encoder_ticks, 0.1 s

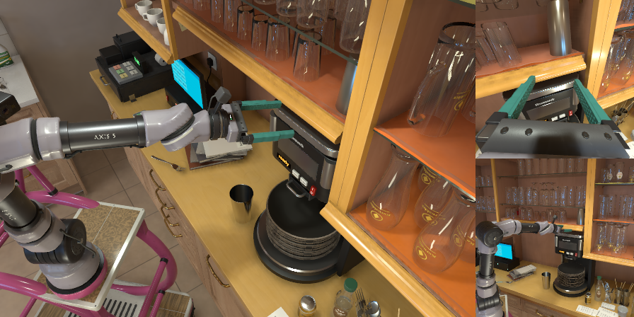R joints -102 -14 -73 105 -130 3 -53, 823 126 1538, 87 47 -17, 44 -88 -21, 80. Camera 883 -531 2062, -18 69 -70, 98 21 -4
892,1886,1213,3247,573,2088,1441,80

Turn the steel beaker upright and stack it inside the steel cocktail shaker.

819,1856,1157,3227,547,2092,1423,80
